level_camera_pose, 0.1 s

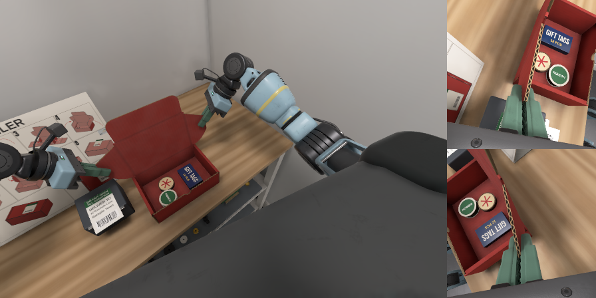R -73 444 462, -56 80 -22, -25 9 96, 2. L -332 452 277, 47 80 38, 72 -9 -69, 2. Base. Head -25 52. Camera 614, 0 79 62, 100 0 0
R482611366444580478475509596002 L417613319547580538572491431002 B500500500 E500500

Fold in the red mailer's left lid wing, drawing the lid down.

R483612363441580489489506599000 L419613317538581545581495442004
